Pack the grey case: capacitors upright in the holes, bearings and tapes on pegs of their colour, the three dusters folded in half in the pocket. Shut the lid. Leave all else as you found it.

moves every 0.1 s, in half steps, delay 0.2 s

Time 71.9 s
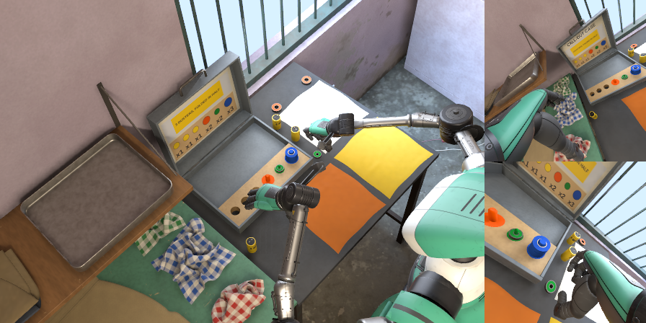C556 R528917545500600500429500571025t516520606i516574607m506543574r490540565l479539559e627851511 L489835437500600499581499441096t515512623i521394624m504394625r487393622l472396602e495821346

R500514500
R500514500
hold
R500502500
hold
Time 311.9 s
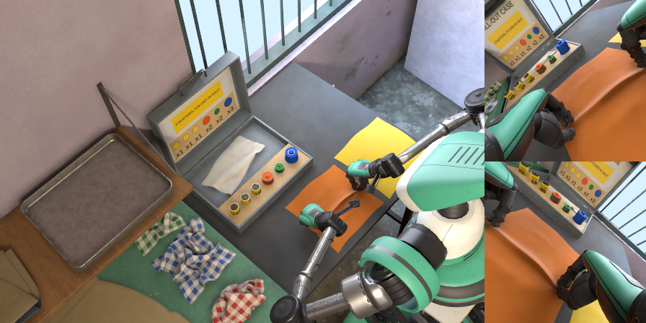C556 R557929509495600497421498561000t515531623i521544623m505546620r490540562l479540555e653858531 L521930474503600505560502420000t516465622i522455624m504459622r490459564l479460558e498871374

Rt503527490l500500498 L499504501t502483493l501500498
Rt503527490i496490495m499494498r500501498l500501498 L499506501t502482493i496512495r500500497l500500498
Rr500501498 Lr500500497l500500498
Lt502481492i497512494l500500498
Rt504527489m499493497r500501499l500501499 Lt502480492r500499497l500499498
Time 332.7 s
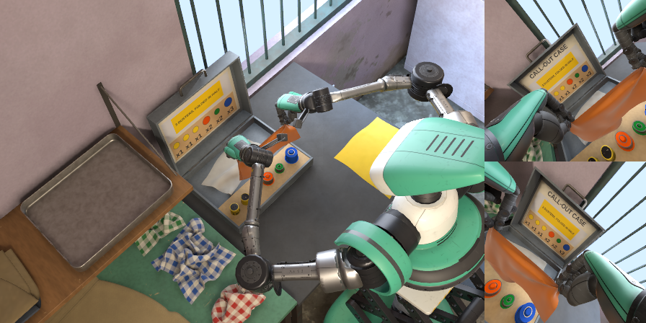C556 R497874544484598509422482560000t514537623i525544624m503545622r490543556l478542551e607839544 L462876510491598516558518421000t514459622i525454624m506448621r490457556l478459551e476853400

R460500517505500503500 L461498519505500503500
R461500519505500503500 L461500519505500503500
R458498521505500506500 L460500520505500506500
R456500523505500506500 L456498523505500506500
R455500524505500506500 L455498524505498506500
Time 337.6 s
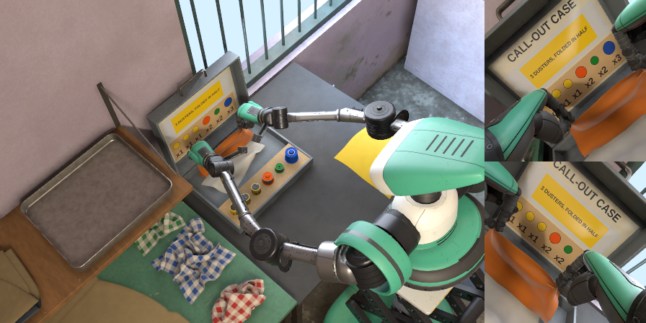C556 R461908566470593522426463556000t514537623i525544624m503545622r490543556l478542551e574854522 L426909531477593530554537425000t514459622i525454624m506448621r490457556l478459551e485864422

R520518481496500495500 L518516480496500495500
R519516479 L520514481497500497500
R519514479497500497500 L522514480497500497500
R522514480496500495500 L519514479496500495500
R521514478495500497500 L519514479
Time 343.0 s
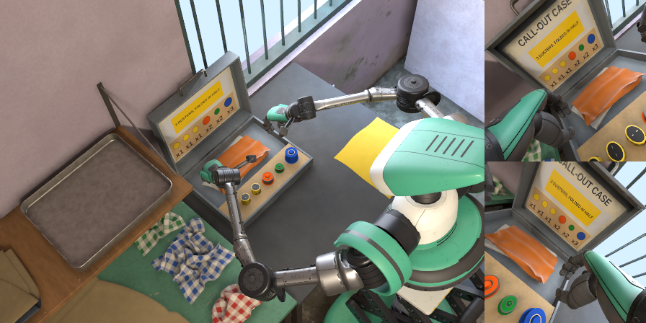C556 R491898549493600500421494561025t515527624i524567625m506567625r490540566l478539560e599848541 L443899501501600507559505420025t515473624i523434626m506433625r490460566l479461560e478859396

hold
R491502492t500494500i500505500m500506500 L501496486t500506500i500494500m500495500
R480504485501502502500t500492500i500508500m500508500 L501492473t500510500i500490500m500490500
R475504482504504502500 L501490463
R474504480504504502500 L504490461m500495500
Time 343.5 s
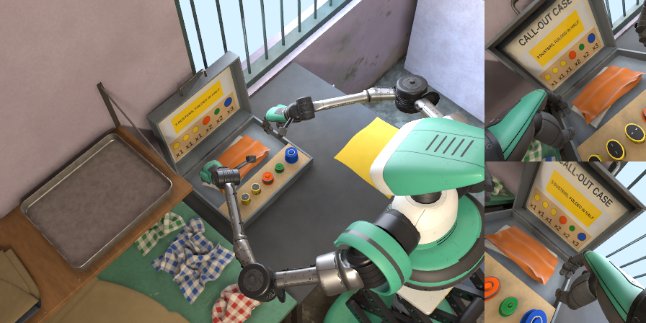C556 R489898547492600500421494561034t515523624i524571626m506571625r490540566l478539560e597848540 L443898499500600507559505420034t515477624i523429626m506429625r490460566l479461560e477859393

R471506480504504502500i500501500 L507490458
R470510478504504502500 L509490457
R467510478505504503500 L510490458e503480456
R464512478504504505500 L514490457
R461512475504504505500 L518490459
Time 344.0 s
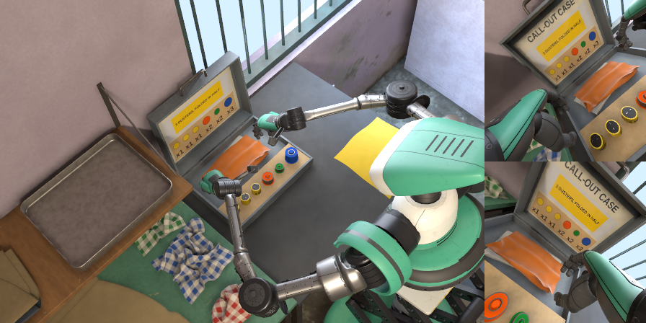C556 R480900542491599504424490564041t515519624i524575626m506574625r490540566l478539560e589849535 L445896487500600507560505420044t515483624i523424626m506424625r490460566l479461560e478856382

R460516473504504502500 L524494463
R456518474504502502500 L529494469
R457520476505502503500 L531494472
R462520479505502503500 L531494472499500498500
R469520484504502505500 L534496472
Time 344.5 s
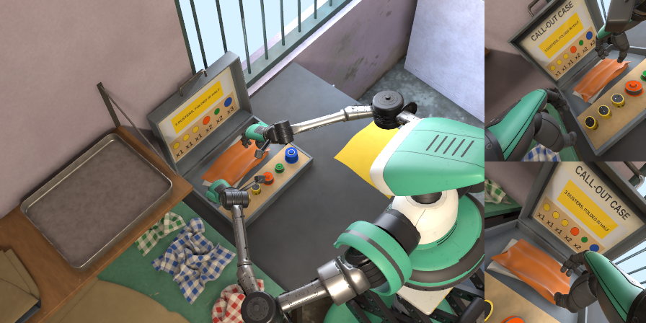C556 R469905536489599508426487566041t515519624i524575626m506574625r490540566l478539560e578851527 L451894478500600507560505420044t515483624i523424626m506424625r490460566l479461560e480852371

R477524491504502505500 L535496474
R483526495 L534496475499500498500
R490528498 L532498476
R493530501501502502500 L532500476
R496530501 L529498479499500498500
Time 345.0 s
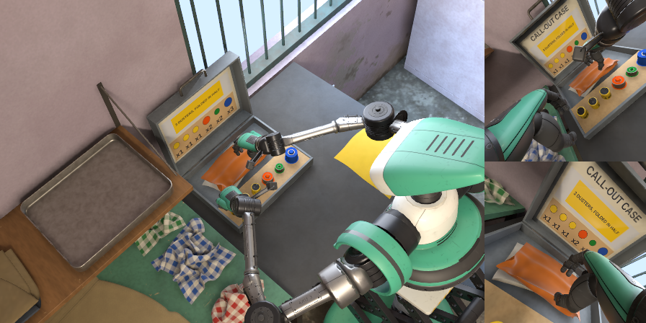C556 R463912533487599510427483566041t515519624i524575626m506574625r490540566l478539560e572854520 L460893471501600506560505420044t515483624i523424626m506424625r490460566l479461560e483847363

R498528501 L523498481
R500516500 L514500489
hold
R500500500
hold
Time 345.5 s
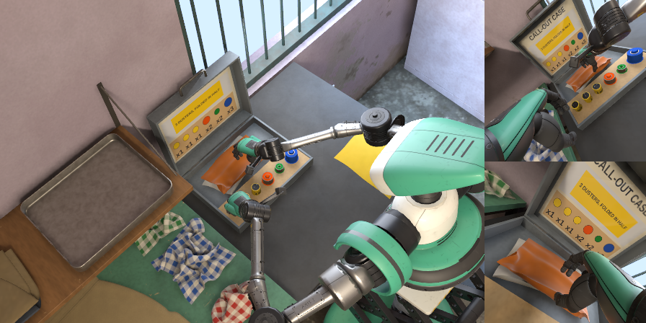C556 R462918534487598511427483567041t515519624i524575626m506574625r490540566l478539560e570856517 L465893467501600506560504420044t515483624i523424626m506424625r490460566l479461560e484845359

L500498500
R500502500
R500508500
R500512500
R500512500
R502510499
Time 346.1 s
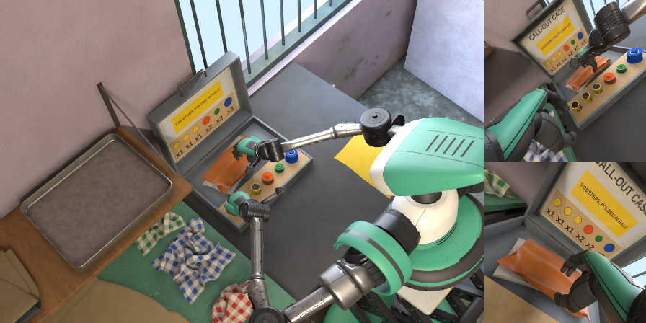C556 R462919534487598511427483566041t515519624i524575626m506574625r490540566l478539560e570857516 L465893467502600506560504420044t515483624i523424626m506424625r490460566l479461560e484845359

R502510499
R500510500
R500510500
R500510500
R500512500
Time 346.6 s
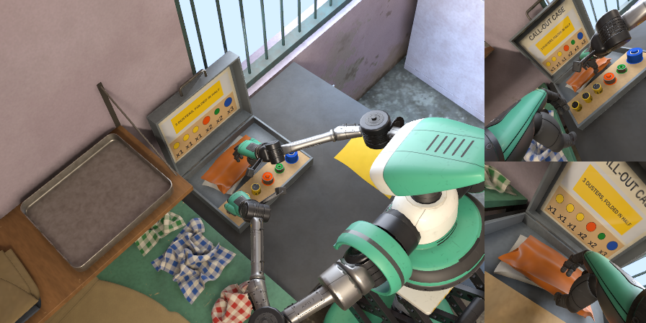C556 R462922534487598511427483567041t515519624i524575626m506574625r490540566l478539560e570858515 L465893467502600506560504420044t515483624i523424626m506424625r490460566l479461560e484845359

R500508500
hold
hold
R502500499t500504500i500496500m500497500
R500502500t500505500i500495500m500495500
R501504502t500505500i500495500m500495500
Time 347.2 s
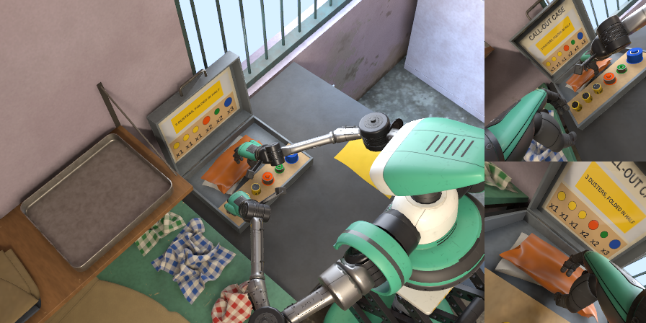C556 R462924534487598511427483567041t515519624i524574626m506574625r490540566l478539560e570859514 L465893467502600506560504420044t515483624i523424626m506424625r490460566l479461560e484845359

Rt500504500i500494500m500495500
Rt500504500i500494500m500495500
R500500500t500504500i500494500m500495500
Rt500504500i500494500m500495500
Rt500504500i500494500m500495500
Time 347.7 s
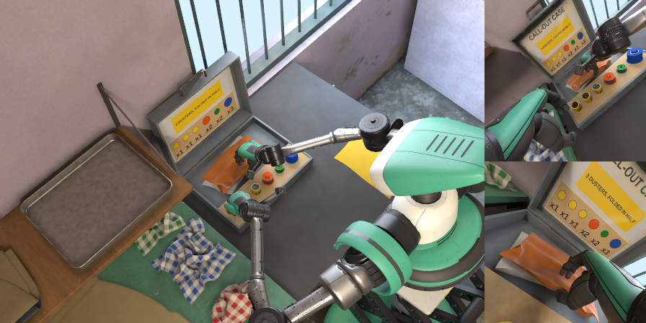C556 R462925534487598511427483567025t515526624i524565626m506566625r490540566l478539560e570859514 L465893467502600506560504420044t515483624i523424626m506424625r490460566l479461560e484845359

Rt500504500i500494500m500495500
Rt500504500i500494500m500495500
Rt500505500i500494500m500495500
Rt500505500i500494500m500495500
Rt500505500i500493499m500495500
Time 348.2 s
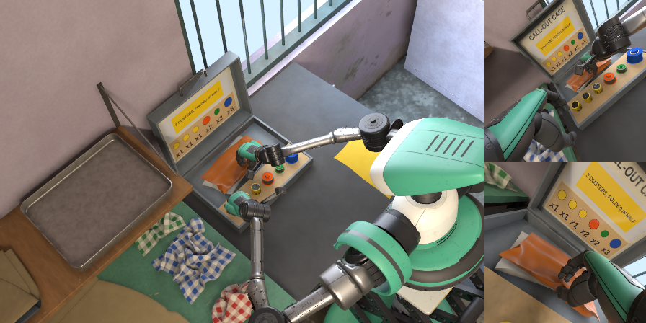C556 R462925534487598511427483567011t515532624i524556626m506559625r490540566l478539560e569859514 L465893467502600506560504420044t515483624i523424626m506424625r490460566l479461560e484845359

Rt500505500i500493499m500495500
Rt500505500m500494500
Rt500506500m500494500
Rt500507499m500494499
Rt500508499m500496499
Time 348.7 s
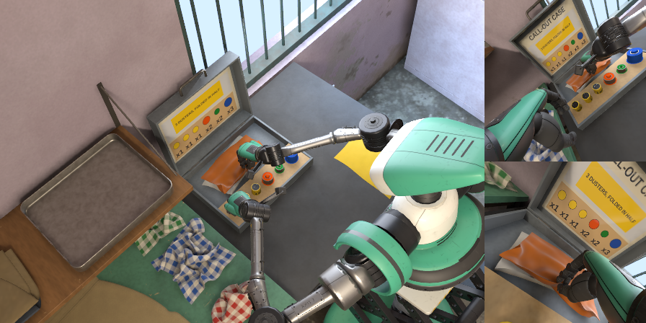C556 R462925534487598511427483567000t515537625i525549625m506551626r490540566l478539560e569859514 L465893467502600506560504420044t515483624i523424626m506424625r490460566l479461560e484845359

Rt501509497i498497499m499496498
Rt502520493i496492497m498491495r500500498l501501498
Rt503529486i495487494m498485491r500500497
Rt504532485i495485493m498484490l501501497
Rm499487492r500500497
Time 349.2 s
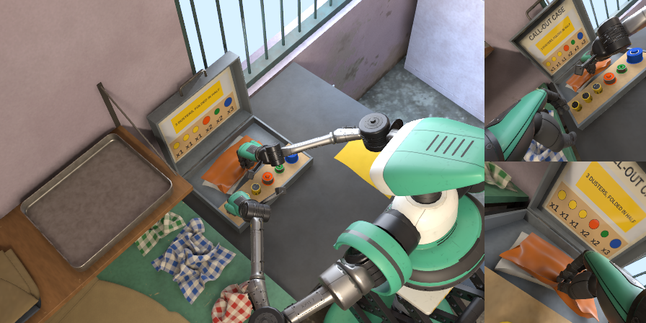C556 R462925534487598511427483567000t515540625i524549625m505549626r490540565l479539559e569859514 L465893467502600506560504420044t515483624i523424626m506424625r490460566l479461560e484845359

Rt504529486r500500497l500500498
Rl500500498
Rr500500497l500500498
Rl500501498
R502496499r500501497l500501498
R502494499l500501498
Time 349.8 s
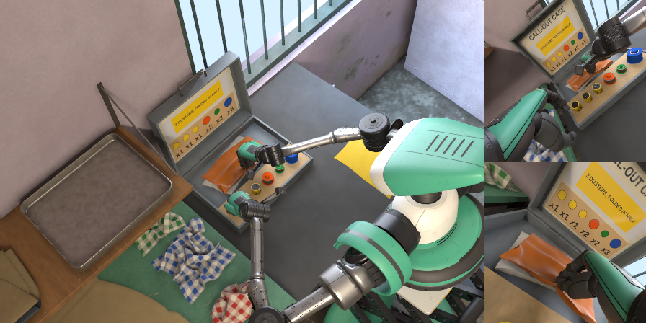C556 R462925534487598511427483567000t516542625i525548625m506546625r490540560l479540555e569859514 L465893467502600506560504420044t515483624i523424626m506424625r490460566l479461560e484845359

R502492499r500501498l500501498
R503490497r500501498l500501498
R505490496
R505492496r499501499
R503494495r499502499
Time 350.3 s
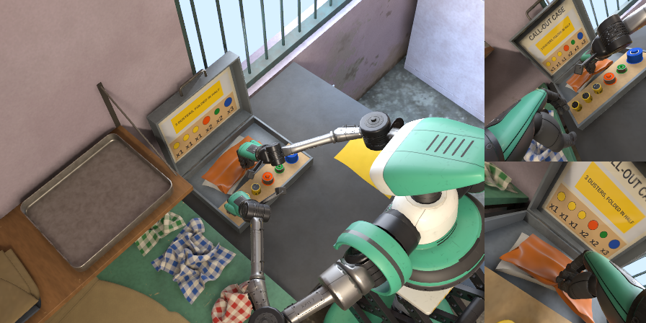C556 R463923533487598511427483567000t516542625i525548625m506546625r490542556l478542551e570859516 L465893467502600506560504420044t515483624i523424626m506424625r490460566l479461560e484845359

R505494496
R506496495r500501500
R508496494
R506496492
R506496492
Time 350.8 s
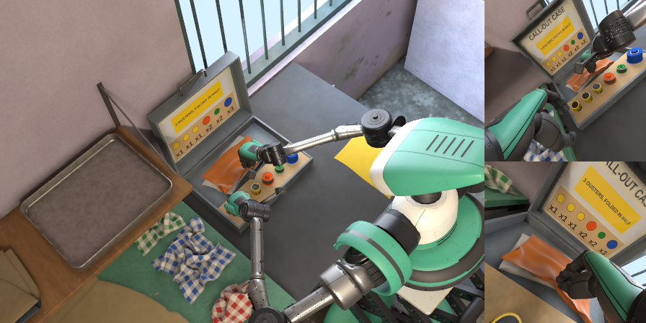C556 R464922532487598511428483567000t516542625i525548625m506546625r490543556l478542551e572858518 L465893467502600506560504420044t515483624i523424626m506424625r490460566l479461560e484845359

R508498494
R508500494
hold
hold
hold
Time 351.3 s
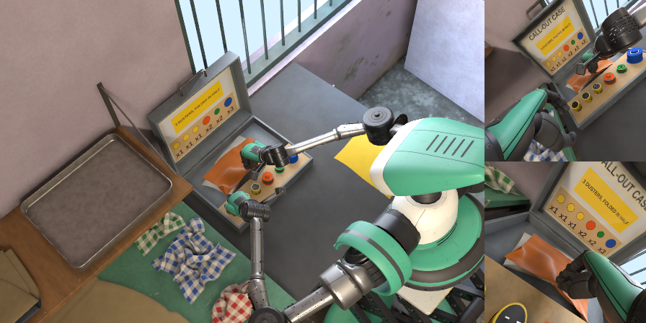C556 R466921530486598511427482567000t516542625i525548625m506546625r490543556l478542551e573858519 L465893467502600506560504420044t515483624i523424626m506424625r490460566l479461560e484845359

hold
R497500503
R494502505
R494504505
R495504507
R494504508
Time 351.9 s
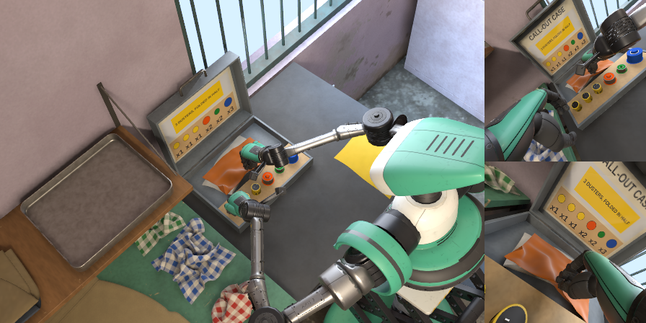C556 R465922531487598511427483566000t516542625i525548625m506546625r490543556l478542551e572858518 L465893467502600506560504420044t515483624i523424626m506424625r490460566l479461560e484845359

R495502507
R497502503
hold
hold
hold
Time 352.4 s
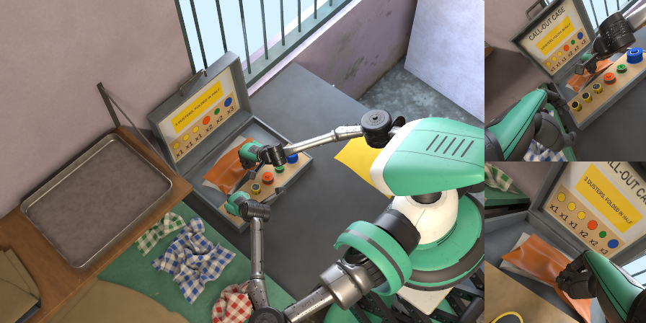C556 R464923532487598511427483567000t516542625i525548625m506546625r490543556l478542551e571859517 L465893467502600506560504420044t515483624i523424626m506424625r490460566l479461560e484845359

hold
R500498500t502525488i495489495m498491494r500500501
Rt501508496i499502500m500505499r500499502l501498503
R498498501t499487499i500517501m500521502r500499505l501498506
Rt498479500i500519500m500522501r500498505l501498507
R500498500t499475501i498521499m500517501r500499504
Rt500486500i498511499m499510499l500499503
Rt500496500i499504500r500500502
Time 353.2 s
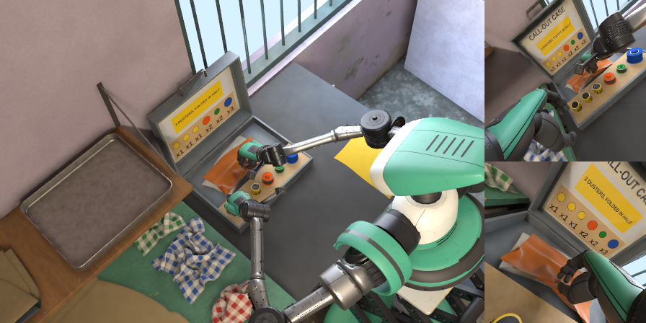C556 R463923532487598511427483567022t515529624i525565626m507566626r490541561l479540557e571858516 L465893467502600506560504420044t515483624i523424626m506424625r490460566l479461560e484845359

Rr500500502l500500501
Rr500500502
Rr500500502
hold
Rr500499501
R500498500r500499501
